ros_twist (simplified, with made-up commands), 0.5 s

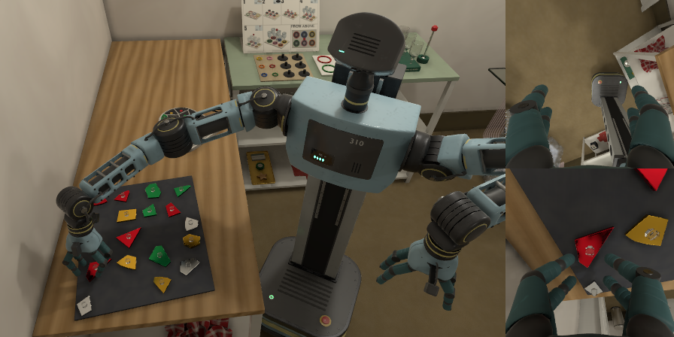R 575 -530 46, 21 9 -97, -37 93 0, 40, tips 19 -28 131, 19 28 131, -19 28 131, -19 -28 131. L 406 245 285, 0 0 -100, 0 -100 0, 112, tips 19 66 131, 19 -66 131, -19 -66 131, -19 66 131. Base. Camera 919 79 995, -66 -27 -70, -41 91 4

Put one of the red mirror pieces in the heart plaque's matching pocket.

right_twist: {linear: {x: -0.003, y: -0.001, z: -0.028}, angular: {x: 0.00, y: 0.00, z: 0.00}}
right_gripper: {position: 0.015}
right_thumb: {thumb_x: 0.000, thumb_y: 0.028, thumb_z: 0.000}
right_index: {index_x: 0.000, index_y: -0.028, index_z: 0.000}
right_middle: {middle_x: 0.000, middle_y: -0.026, middle_z: -0.001}
right_ring: {ring_x: 0.000, ring_y: 0.025, ring_z: 0.000}
left_twist: {linear: {x: 0.000, y: 0.000, z: 0.000}, angular: {x: 0.00, y: 0.00, z: 0.00}}
left_gripper: {position: 0.112}
left_thumb: {thumb_x: 0.000, thumb_y: 0.000, thumb_z: 0.000}
left_index: {index_x: 0.000, index_y: 0.000, index_z: 0.000}
left_middle: {middle_x: 0.000, middle_y: 0.000, middle_z: 0.000}
left_ring: {ring_x: 0.000, ring_y: 0.000, ring_z: 0.000}
cmd_vel: {linear: {x: 0.000, y: 0.000}, angular: {z: 0.000}}
